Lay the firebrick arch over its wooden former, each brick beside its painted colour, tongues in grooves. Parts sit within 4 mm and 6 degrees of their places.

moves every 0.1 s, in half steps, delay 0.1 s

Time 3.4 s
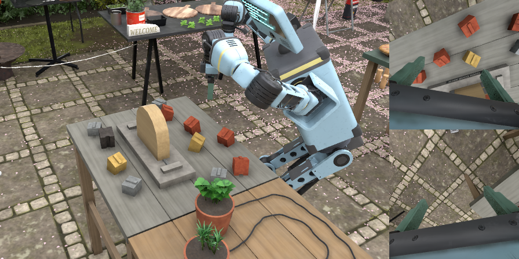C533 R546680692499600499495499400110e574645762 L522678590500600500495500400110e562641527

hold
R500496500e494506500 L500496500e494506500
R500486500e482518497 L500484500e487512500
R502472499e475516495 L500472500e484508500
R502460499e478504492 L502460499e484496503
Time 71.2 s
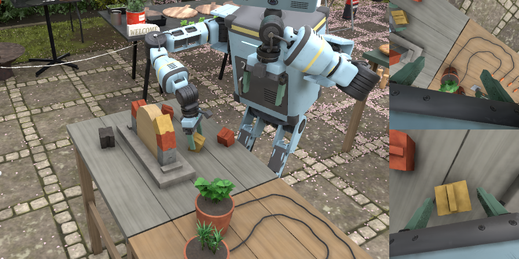C533 R511727568522597492467500406073e464649636 L559642513500600499576500435110e627620507

R500506500500500500460
R500502500500500500460
R500502500500500500490
R500502500500500500490
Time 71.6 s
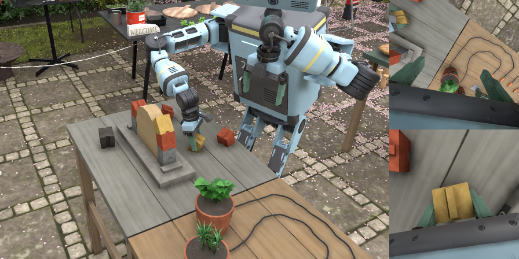C533 R511729568522597492467500406055e465650636 L559642513500600499576500435110e627621507

R500502500500500500490
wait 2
R496482501
R487460503
R471436506501506504500
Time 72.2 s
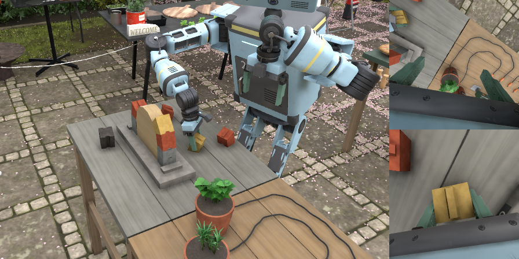C533 R510726568522597492467500406055e464648638 L559642513500600499576500435110e627621507

R457424518504514507500
R445420525505520512500
R438426532507524515500
R436432539509526513500e488446542
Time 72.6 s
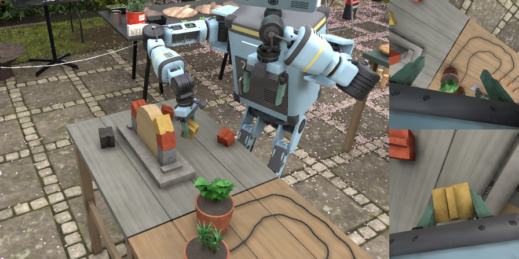C533 R500710573514599492456499410055e460637645 L559642513500600499576500435110e627621507

R437432543510528515500
R438434547510528515500
R436438549510528515500
R432442547513528515500
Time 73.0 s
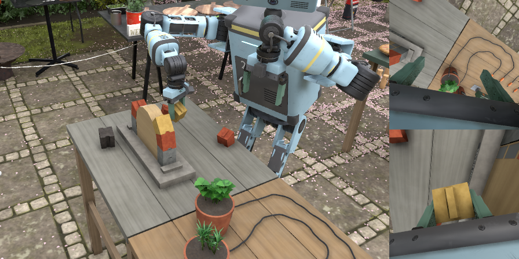C533 R486696583502600498438499421055e458627656 L559642513500600499576500435110e627621507

R428444542514528514500
R421448528513528512500
R413456508513528512500e506472498
R413470487513524510500
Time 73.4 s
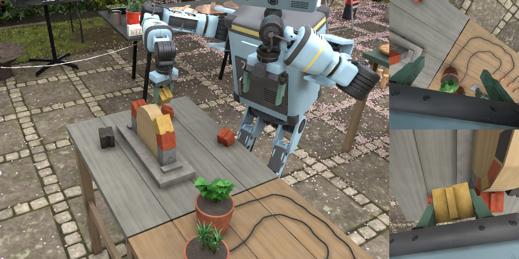C533 R469684590493599508423499436055e458621660 L559642513500600499576500435110e627620507

R421482472512520508500
R439496471509514508500
R457504474505510506500
R479504484
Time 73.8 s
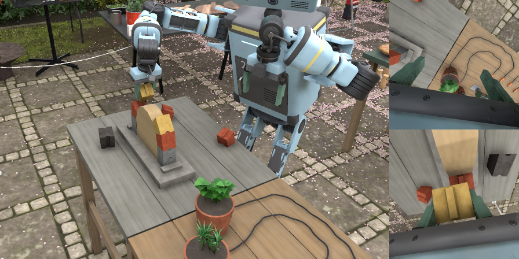C533 R454681585489598517415500448055e460621651 L559642513500600499576499435110e627621507

hold
hold
R500500500
hold
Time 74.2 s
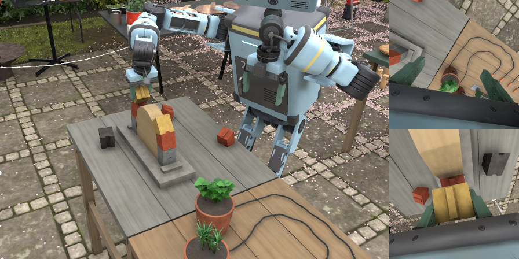C533 R452682584488598518414499449055e460621651 L559642513500600499576500435110e627620507

R503510495
R505518490
R505522490
R505520493
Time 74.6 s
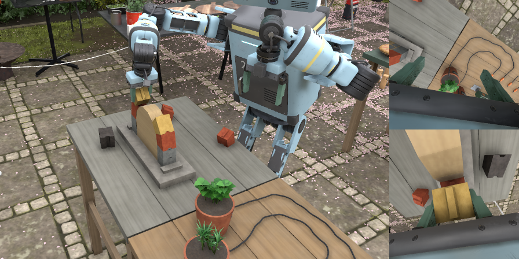C533 R453685583489598518414499449055e460623649 L559642513500600499576500435110e627621507

R502516496
R502512499
R500508500
R500506500
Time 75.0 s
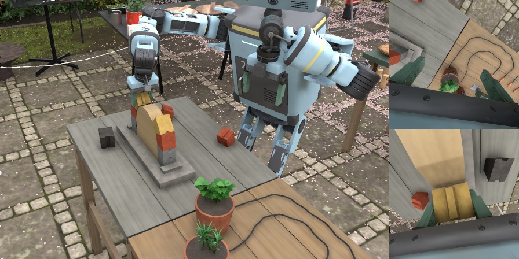C533 R453688582489598518414499449055e460624648 L559642513500600499576500435110e627620507

hold
hold
R500502500500500500513
hold
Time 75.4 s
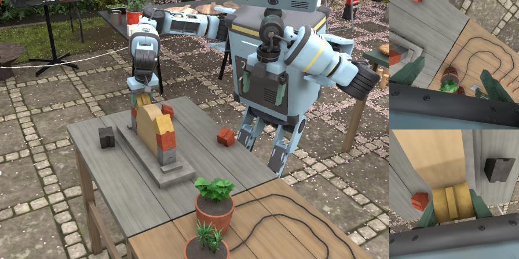C533 R453689582489598518414499449057e460625648 L559642513500600499576500435110e627620507

hold
hold
R500492503500500500518
R496478508
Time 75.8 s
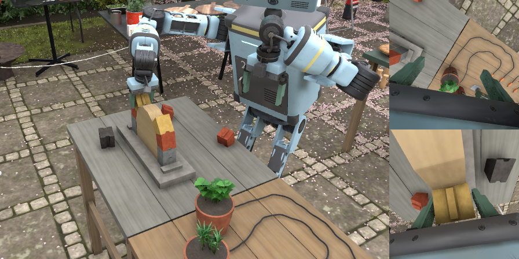C533 R453689582489598518414500449074e460624648 L559642513500600499576500435110e627621507

R490466519499496498500
R484458534493488495500
R483460545488480492500
R485472550485476489500
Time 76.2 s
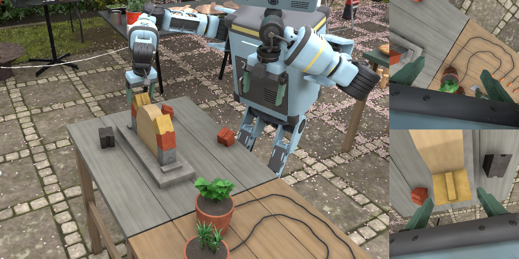C533 R451681587490599514418499443086e459622659 L559642513500600499576500435110e627620507

R492492549486472486500
R498506547484470485500
R502518543487470485500e497518568
R507524539487472485500e501516560
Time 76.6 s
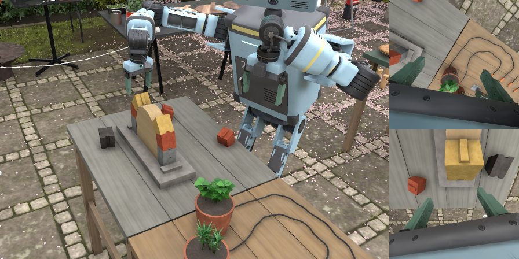C533 R449680598498600501432499427086e457625676 L559642513500600499576500435110e627621507

R513528534487472482500
R516532531487470482500
R519536529490470482500
R519536526492472481500
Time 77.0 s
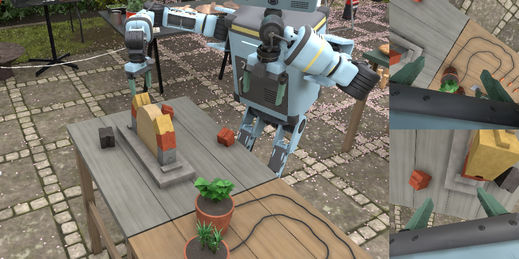C533 R452687606512599492450499413086e458630687 L559642513500600499576500435110e627621507

R521534524492472481500
R522534526493470480500
R524534525493470480500
R525534523495472478500
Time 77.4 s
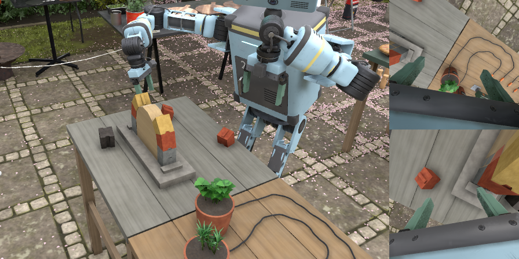C533 R457695611528595491471500404086e458635691 L559642513500600499576500435110e627621507

R529534525496472480500
R530534527498472479500
R532532528498470479500
R533530530500470479500
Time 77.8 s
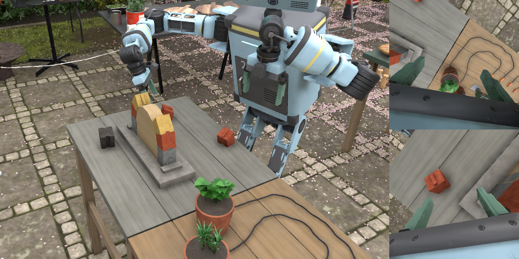C533 R463702617545589496492500400086e458639692 L559642513500600499576500435110e627621507

R536530533502472480500
R537528534502474480500e499508496
R531526531501476483500
R522522523502482487500
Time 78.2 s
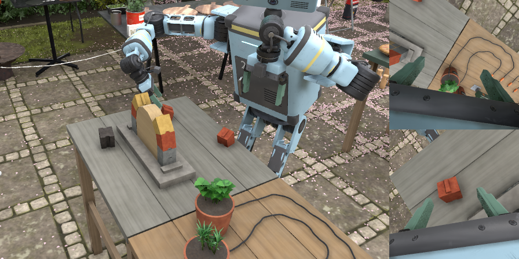C533 R471709624557582508514500401086e458642691 L559642513500600499576500435110e627621507

R514516514502490493500
hold
R500500500500498500500
R500500500
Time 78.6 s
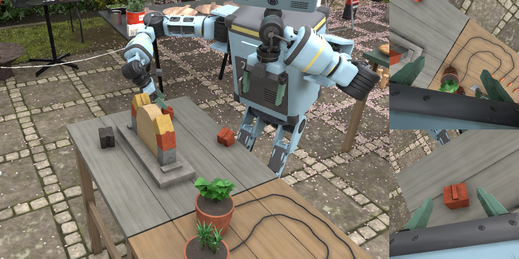C533 R474711627560579513521500402086e458643690 L559642513500600499576500435110e627621507

hold
R503516500
R508542501
R515564503
